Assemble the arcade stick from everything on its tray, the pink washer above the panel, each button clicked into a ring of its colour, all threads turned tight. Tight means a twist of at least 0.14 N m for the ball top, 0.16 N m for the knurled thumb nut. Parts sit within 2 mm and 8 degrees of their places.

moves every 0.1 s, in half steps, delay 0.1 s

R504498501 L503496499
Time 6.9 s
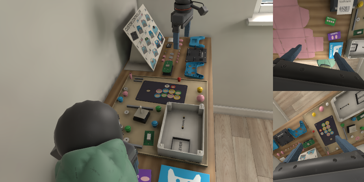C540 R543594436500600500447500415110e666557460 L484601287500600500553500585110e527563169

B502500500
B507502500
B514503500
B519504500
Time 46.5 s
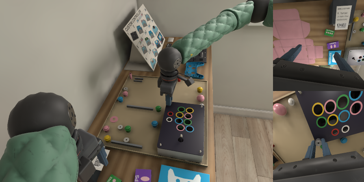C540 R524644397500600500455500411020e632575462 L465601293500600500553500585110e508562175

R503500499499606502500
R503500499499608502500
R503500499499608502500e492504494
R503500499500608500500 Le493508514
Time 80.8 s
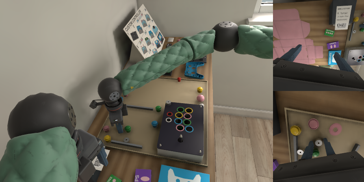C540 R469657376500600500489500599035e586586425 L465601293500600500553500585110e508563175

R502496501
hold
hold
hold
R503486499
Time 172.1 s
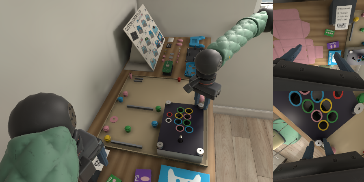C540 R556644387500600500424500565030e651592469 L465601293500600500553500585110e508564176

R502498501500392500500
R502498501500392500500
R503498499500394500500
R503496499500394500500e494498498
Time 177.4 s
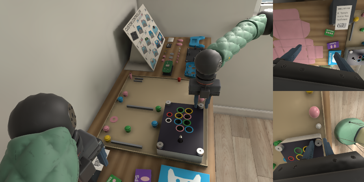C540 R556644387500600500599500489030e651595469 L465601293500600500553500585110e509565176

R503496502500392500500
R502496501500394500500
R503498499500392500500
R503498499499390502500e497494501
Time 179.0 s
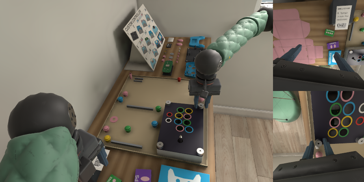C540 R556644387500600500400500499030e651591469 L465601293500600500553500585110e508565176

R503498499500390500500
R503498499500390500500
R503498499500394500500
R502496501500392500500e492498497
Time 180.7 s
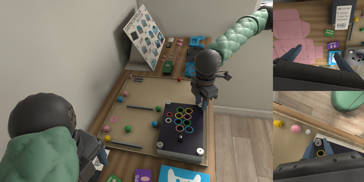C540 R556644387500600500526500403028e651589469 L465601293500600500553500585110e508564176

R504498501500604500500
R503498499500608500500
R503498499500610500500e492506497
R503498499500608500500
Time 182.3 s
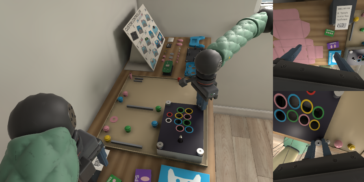C540 R556644387501600500481500598022e651593469 L465601293500600500553500585110e509565176

R500498500501606503500
R500498500501608503500
R500498500500606500500
R502498501500606500500e496506499
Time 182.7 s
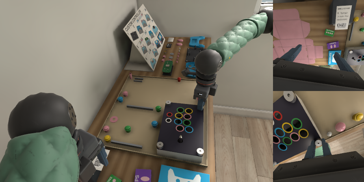C540 R556644387500600500559500581022e651594469 L465601293500600500553500585110e508565176

R502498501499606502500
R502498501500608500500
R502498501500608500500
R502498501500604500500
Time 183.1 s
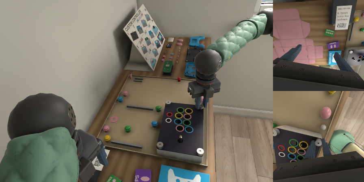C540 R556644387500600500599500512022e651595469 L465601293500600500552500585110e508565176

R502498501500578500500e495506497
R502498501500536500500
hold
hold
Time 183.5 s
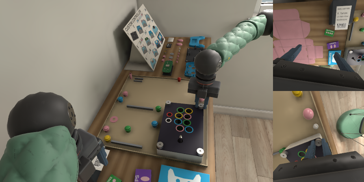C540 R556644387500600500591500458022e651596469 L465601293500600500553500585110e508564176

R502496501500496500510
R502496501500478500509
R502498501500456500500
R504498501499428502500
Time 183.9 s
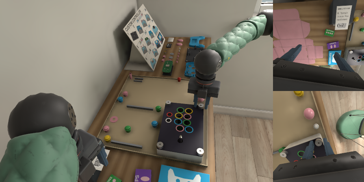C540 R556644387500600500593500464032e651596469 L465601293500600500553500585110e508564176

R504496501499404502500e497494501
R503496499502394501500
R501496498502392501500
R503496499500394500500
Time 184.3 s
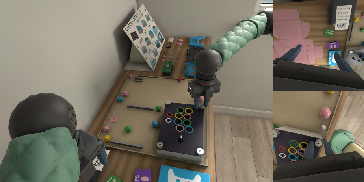C540 R556644387500600500595500530031e651595469 L465601293500600500553500585110e509565176

R504498501500394500500e497498498
R503498499500394500500
R503498499500394500500
R503500499500392500500e492502497
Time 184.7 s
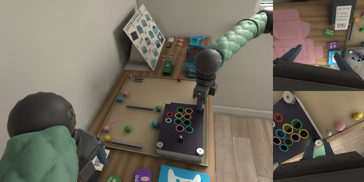C540 R556644387500600500545500590031e651593469 L465601293500600500553500585110e508563175

R502496501500394500500
R502496501500392500500
R502498501500392500500e494498498
R503498499499390502500
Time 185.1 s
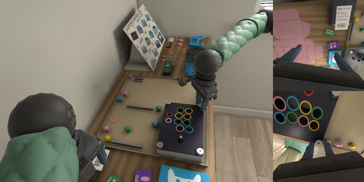C540 R556644387500600500466500594031e651593469 L465601293500600500553500585110e508564176

R503496499499392502500
R504498501500394500500e494496498
R502498501500396500500
R502498501500392500500
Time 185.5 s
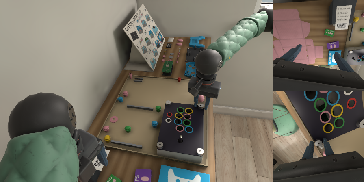C540 R556644387500600500408500538031e651591469 L465601293500600500553500585110e508564176

R503496499500394500500
R503498499500392500500e492498497
R502498501500394500500
R502498501500394500500
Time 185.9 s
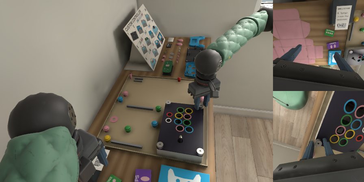C540 R556644387500600500409500458031e651591469 L465601293500600500553500585110e508564176

R503498499500392500500e492500497
R503496499502394501500
R503496499502394501500
R504498501500392500500
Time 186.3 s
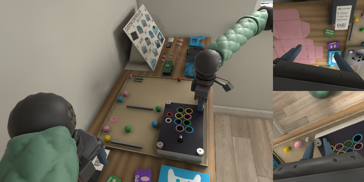C540 R556644387500600500467500405031e651589469 L465601293500600500553500585110e508564175

R503498502498394499500e496496499
R502498501500420500500
R502496501500466500500
R503496499
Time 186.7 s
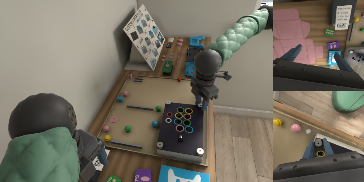C540 R556644387500600500539500408031e651589469 L465602293500600500553500585110e508565176

hold
hold
hold
R502498501500522500469
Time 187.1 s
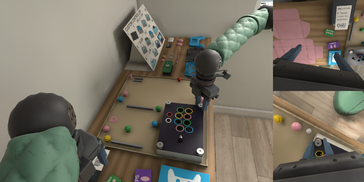C540 R556644387500600500542500409031e651588469 L465601293500600500553500585110e508564176

R502498501500546500500
R503498499500574500500
R503498499499596502500
R503498499500604500500e496502499
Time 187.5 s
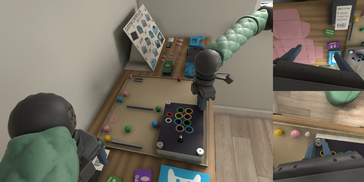C540 R556644387500600500500500400022e651589469 L465601293500600500553500585110e508565176

R503498499500606500500
R503498499500608500500
R503498499500608500500
R503498499500608500500
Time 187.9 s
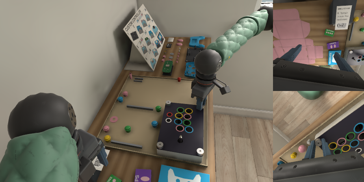C540 R556644387500600500428500431022e651590469 L465601293500600500553500585110e508565176

R503498499500608500500e496504499
R503498499500606500500
R501498498500606500500
R501498498500606500500
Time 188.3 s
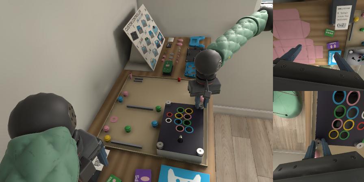C540 R556644387500600500400500505022e651590469 L465601293500600500553500585110e508565176

R501498498499608502500
R501498498499606502500e497510498
R501498498499606502500
R501498498500606500500
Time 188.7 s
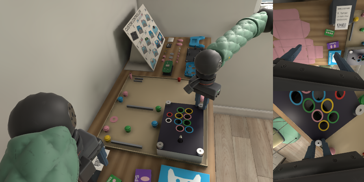C540 R556644387500600500436500577022e651592469 L465601293500600500553500585110e508564176

R501498498500606500500e494508498
R501498498499608502500
R501498498501610503500
R501498498500608500500e494508498
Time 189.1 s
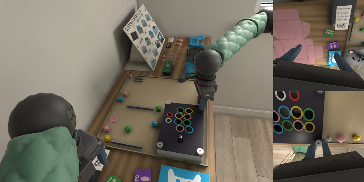C540 R556644387500600500511500599022e651593469 L465601293500600500553500585110e509564176

R501498498500608500500
R500498500499608502500
R500498500499608502500
R502498501500606500500e494506498
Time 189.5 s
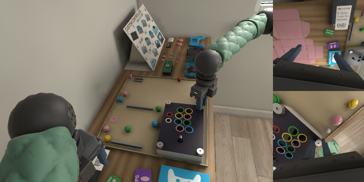C540 R556644387500600500580500560022e651594469 L465601293500600500553500585110e508564176

R502498501500608500500
R502498501500608500500
R503498499500606500500
R503498499500578500500
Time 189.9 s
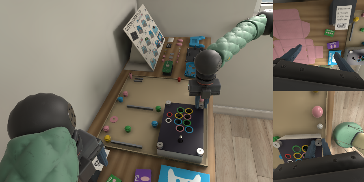C540 R556644387500600500598500482022e651596469 L465601293500600500553500585110e508565176

R503498499500536500500
hold
hold
R503498499500478500510e497494501
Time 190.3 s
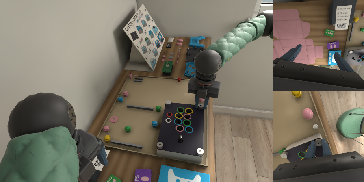C540 R556644387500600500591500458022e651597469 L465601293500600500553500585110e508565176

R503498499500454500500
R503498499500426500500
R502498501499406502500
R502496501499398502500
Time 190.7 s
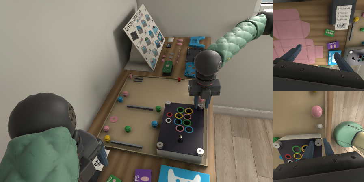C540 R556645387500600500600500499032e651595469 L465601293500600500553500585110e508565176

R503496499500394500500e492496497
R503496499500394500500
R502496501500394500500
R503498502502396501500e496498499
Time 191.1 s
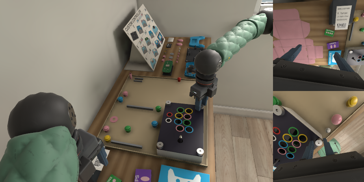C540 R556644387500600500571500571032e651594469 L465601293500600500553500585110e508564176

R503498499502392501500
R503498499500392500500
R502496501498396499500e497494501
R503498502500396500500
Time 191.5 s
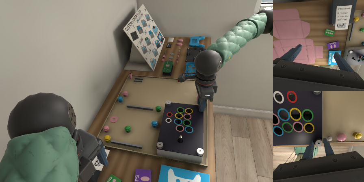C540 R556644387500600500497500600032e651593469 L465601293500600500553500585110e508565176

R503498499499396502500
R503498499500394500500
R502496501500394500500e494498498
R503498499500394500500
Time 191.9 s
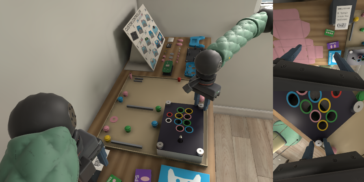C540 R556644387500600500426500568032e651592469 L465601293500600500553500585110e508564176

R503498499500394500500
R503498499500394500500e492500497
R502496501500394500500
R503496502500394500500
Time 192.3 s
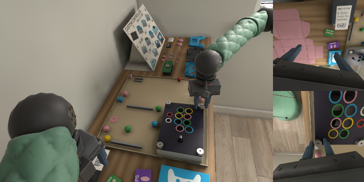C540 R556644387500600500400500494032e651591469 L465601293500600500553500585110e508564176

R502498501500394500500e496498499
R503498499500396500500
R503496499500396500500
R503498499500394500500
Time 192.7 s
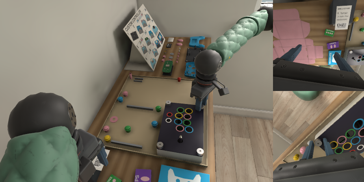C540 R556644387500600500435500424032e651590469 L465601293500600500553500585110e508564176

R502498501500394500500e494500498
R502498501500394500500
R503496499500396500500
R503498499500422500500e492500497
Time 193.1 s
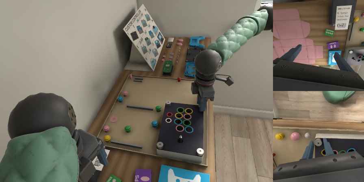C540 R556644387500600500510500401032e651589469 L465601293500600500553500585110e508564176

R502498501500466500500
hold
hold
R503498499500522500468
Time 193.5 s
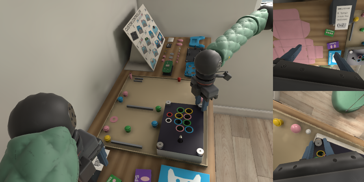C540 R556644387500600500535500406032e651589469 L465601293500600500553500585110e508564176

R503498499500548500500
R504498501499574502500
R504498501499596502500e497506498
R503498499500606500500
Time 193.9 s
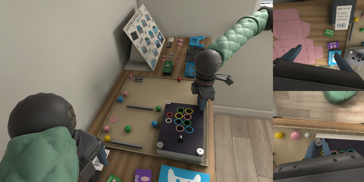C540 R556644387500600500492500400021e651590469 L465601293500600500553500585110e508564176

R503498499500606500500
R502498501500604500500e496504499
R502498501500606500500
R502498501500606500500
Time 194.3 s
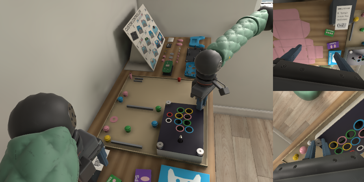C540 R556644387500600500423500436020e651590469 L465601293500600500553500585110e508565176

R502498501500608500500
R503498499500608500500
R503498499500608500500e496504499
R503498499500604500500
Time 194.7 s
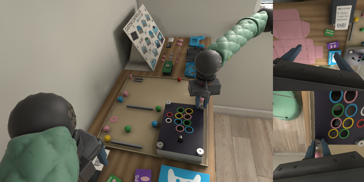C540 R556645387500600500401500513020e651592469 L465601293500600500553500585110e508565176

R502498501500604500500
R502498501500604500500
R502498501500606500500e496506499
R503498499500608500500
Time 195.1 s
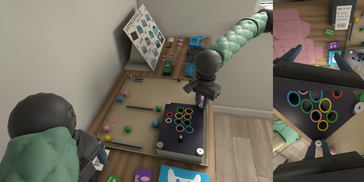C540 R556645387500600500441500581020e651592469 L465601293500600500553500585110e508565176

R503498499500604500500
R503498499500606500500
R503498499500606500500
R502498501500606500500e493508495
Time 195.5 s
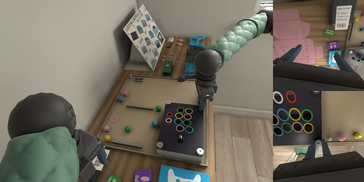C540 R556645387500600500517500598020e651593469 L465601293500600500553500585110e508565176

R502498501500606500500
R503498499500604500500
R503498499500606500500e494508498
R502498501500608500500
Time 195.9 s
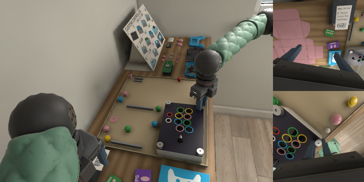C540 R556645387500600500583500556022e651595469 L465601293500600500552500585110e508564175

R502498501500606500500
R503496499500572500500
R503496499500528500500
hold
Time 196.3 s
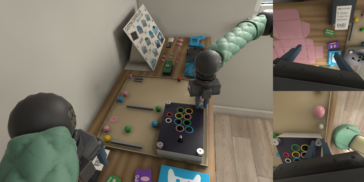C540 R556645387500600500600500498021e651596469 L465601293500600500553500585110e508564176

hold
R503498499499502502510
hold
R503498499500500500500
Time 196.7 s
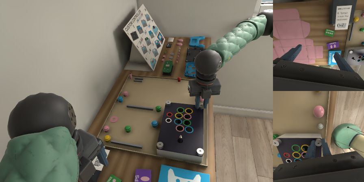C540 R556645387500600500600500497028e651596469 L465601293500600500553500585110e508564176

hold
R502492501
R502482501
R503470502500498500493
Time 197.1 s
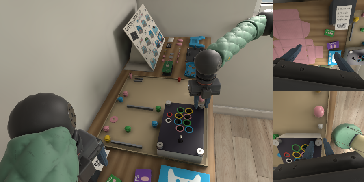C540 R556644387500600500600500497031e651596469 L465601293500600500553500585110e508564176

R505456503500494500500e494480498
R508452510500482500500e503476502 Le494504513
R511468522502460501500e513484506
R517490531500444500500e526502508
